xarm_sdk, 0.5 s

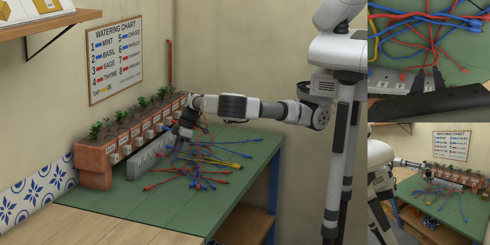R 759 74 84, 28 21 -94, -58 82 1, 21. Base. Camera -127 1947 928, 39 -86 -33, -91 -41 1
arm.set_servo_cartesian([759.1, 73.9, 84.5, 179.5, 20.5, -144.9])
arm.set_gripper_position(164)
base.move(0.0, 0.0, 0.0)

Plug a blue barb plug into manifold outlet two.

arm.set_servo_cartesian([687.1, 135.6, 77.8, 179.1, 20.4, -97.8])
